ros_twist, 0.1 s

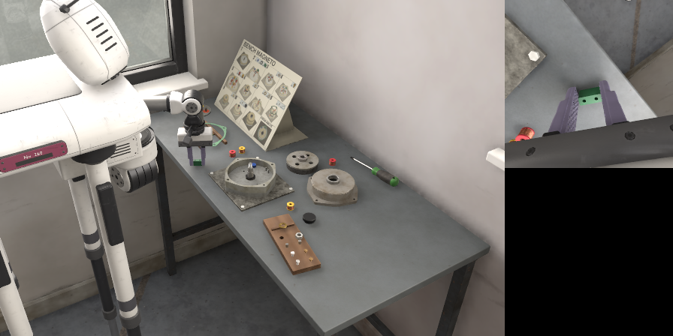R 518 198 21, 0 -1 -100, -87 49 0, 29. Base. Camera -118 -1211 1065, 42 70 -57, 85 -52 0

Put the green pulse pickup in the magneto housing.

twist: {linear: {x: 0.000, y: 0.000, z: 0.000}, angular: {x: 0.00, y: 0.00, z: 0.00}}
gripper: {position: 0.000}
cmd_vel: {linear: {x: 0.000, y: 0.000}, angular: {z: 0.00}}
